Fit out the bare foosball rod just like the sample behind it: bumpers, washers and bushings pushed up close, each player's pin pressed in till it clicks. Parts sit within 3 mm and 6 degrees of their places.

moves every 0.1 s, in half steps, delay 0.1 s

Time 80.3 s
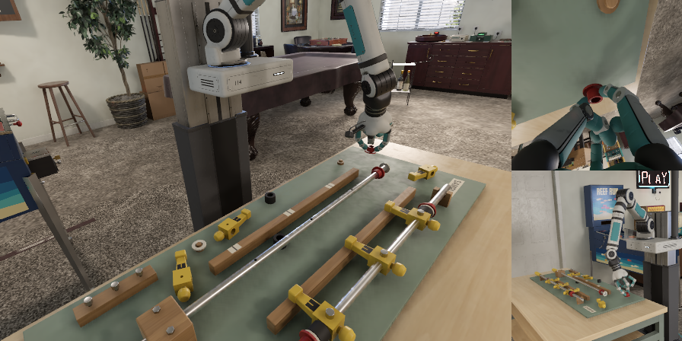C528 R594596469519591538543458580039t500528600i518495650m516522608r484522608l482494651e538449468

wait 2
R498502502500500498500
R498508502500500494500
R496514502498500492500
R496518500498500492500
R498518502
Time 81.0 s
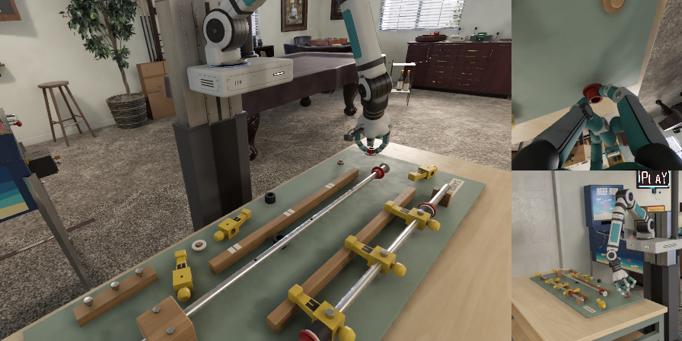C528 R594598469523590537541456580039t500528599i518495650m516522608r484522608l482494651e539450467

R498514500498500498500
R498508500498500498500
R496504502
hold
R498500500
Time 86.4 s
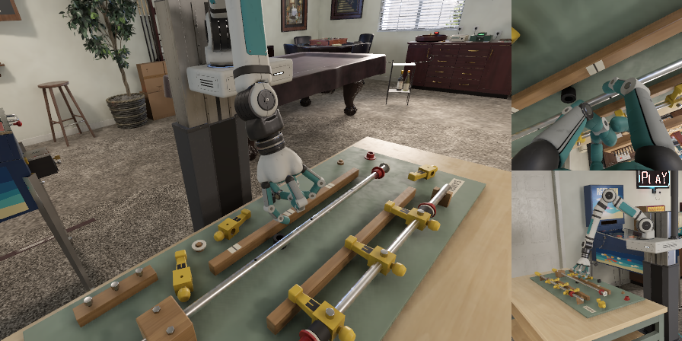C528 R515593376529594479573465442039t500528599i527491647m516522608r484522608l473491647e489444435

R464506458498524502500
R475504473500518502500
R483502483500510502500
R490500492
R496498498498502500500
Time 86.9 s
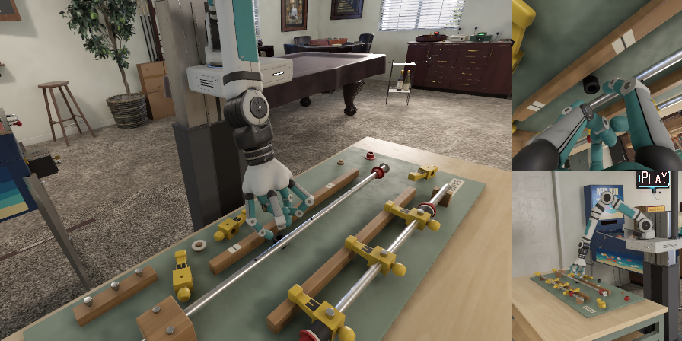C528 R508595367523594475564466431039t500528599i527491647m516522608r484522608l473491647e486447431

hold
hold
hold
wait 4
R500500502
hold
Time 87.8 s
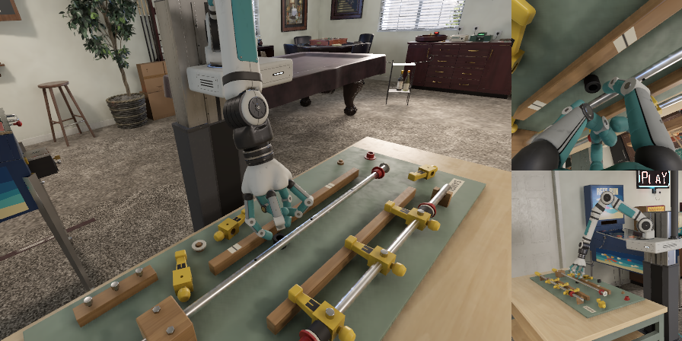C528 R507595366523594474563466431039t500528599i527491647m516522608r484522608l473491647e486447431

hold
R500498502
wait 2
R500504502
R500510502
R500518502
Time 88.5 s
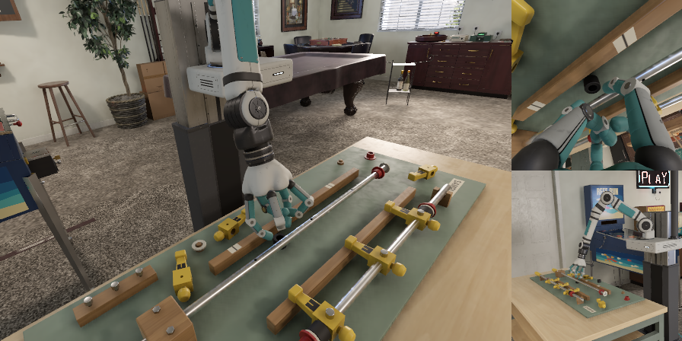C528 R508596366523594474563466430039t500528600i527491647m516522608r484522608l473491647e486448431

R500524502
R500524502
R500520502
R500512502
R500508502
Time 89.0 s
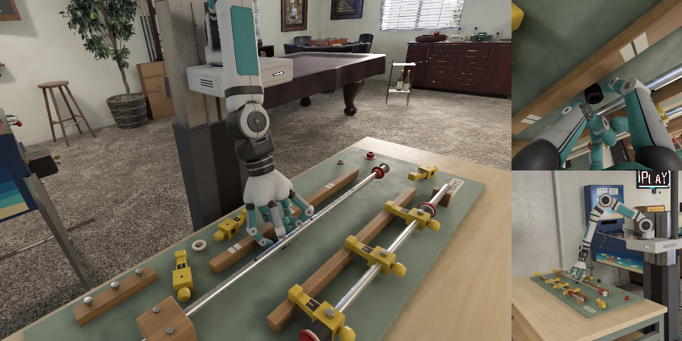C528 R508602366523594475563466431039t500528599i527491647m516522608r484522608l473491647e486452428

hold
hold
hold
Ri494502501l506502501
hold
Ri494502501l506502501
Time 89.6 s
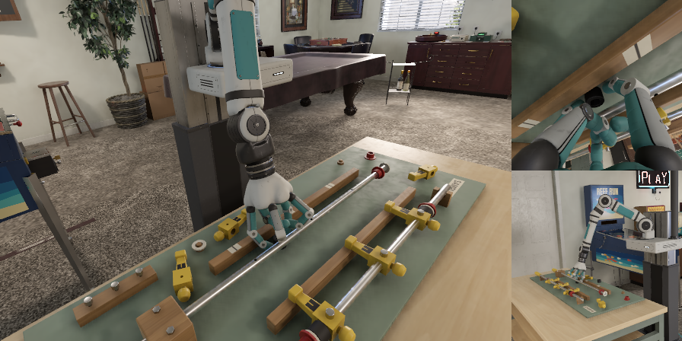C528 R508603366523594475563466431039t500528599i526491647m516522608r484522608l474491647e486453427

Ri494502500l506502500
Ri494502500l506502500
Ri494502500l506502500
Ri494502500l506502500
Ri493501499l507501500
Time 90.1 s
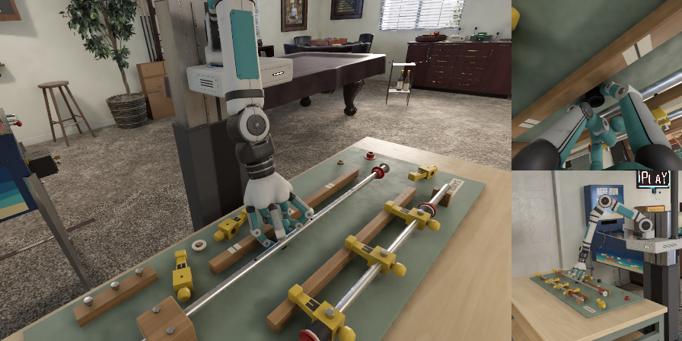C528 R508603366523594474563466431039t500528600i521494650m516522608r484522608l479494649e486453427

Ri491501498l509502498
hold
hold
R500500504
R500500506
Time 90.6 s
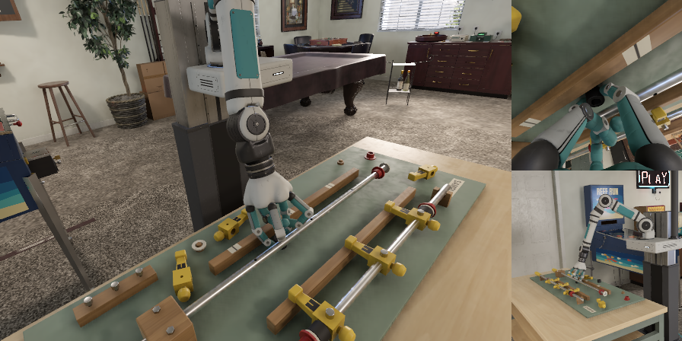C528 R508603367523594474563466431039t500528599i520494651m516522608r484522608l480494651e486453428

R500500506
R500496508
R502490510
R500484510
R500474506
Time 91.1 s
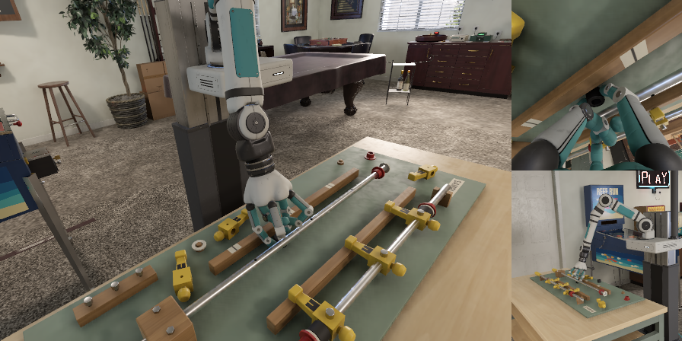C528 R508602368523594475563466431039t500528600i520495651m516522608r484522608l480495651e487452428

R500468502
R500462504500498500500
R500460508500496500500
R501464512502490500500
R505470518502484500500
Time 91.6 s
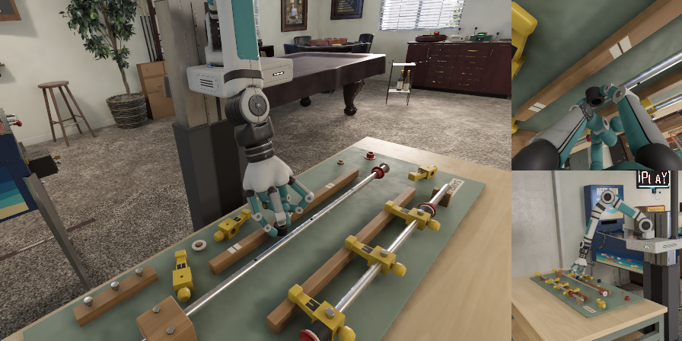C528 R508594369523594475564466431039t500528599i520495651m516522608r484522608l480495651e486445433

R507478524500476500500
R511486533500470500500
R510492537500466500500
R512498541500464498500
R512498539500464498500
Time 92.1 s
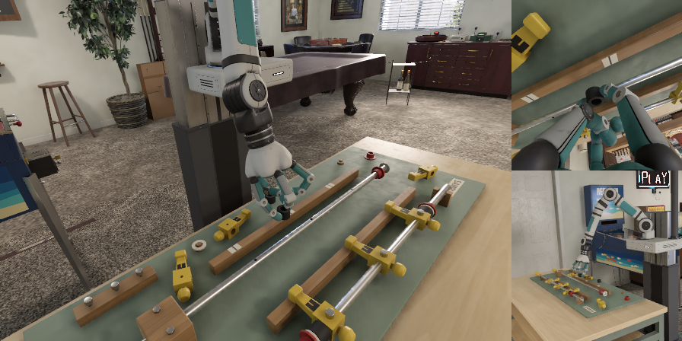C528 R511589376528594481578466448039t500528600i520495651m516522608r484522608l480495651e485441437

R512498539500462500500
R514498541500462500500
R514498541500462500500
R512498541500462500500
R512500541500462500500
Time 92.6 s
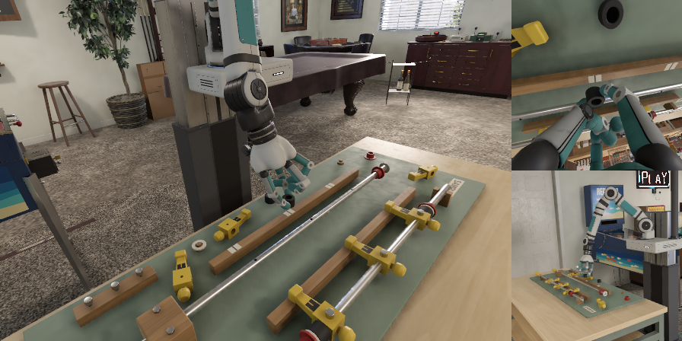C528 R514589386533594492591466478039t500528599i520495651m516522608r484522608l480495651e486439439

R512502539502462500500
R514502539502464500500
R514502539500464498500
R512502541500462498500
R512502541500462500500
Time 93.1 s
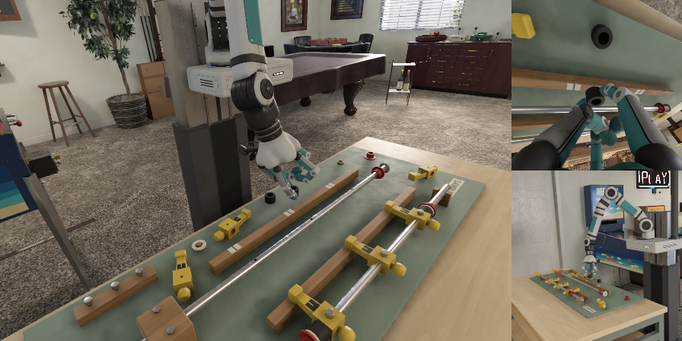C528 R518589397534594504593466510039t500528600i520495651m516522608r484522608l480495651e488439439

R514504541500462500500
R514504539500462500500
R512504539500464500500
R512504539500464500500
R514506541502462500500
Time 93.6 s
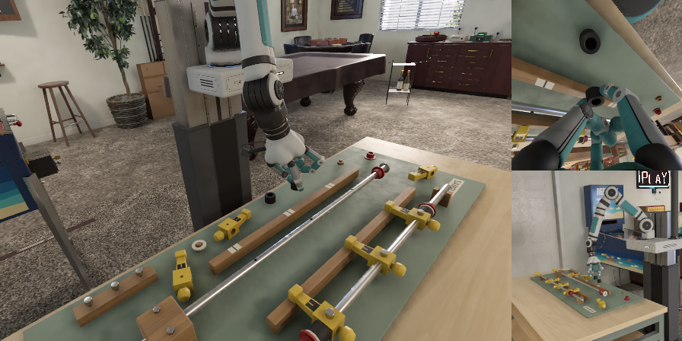C528 R522591408531594515584466542039t500528599i520495651m516522608r484522608l480495651e491439440

R514506541502462500500
R514506541500462500500
R514504541500462500500
R514504541500464500500
R512506539500464498500
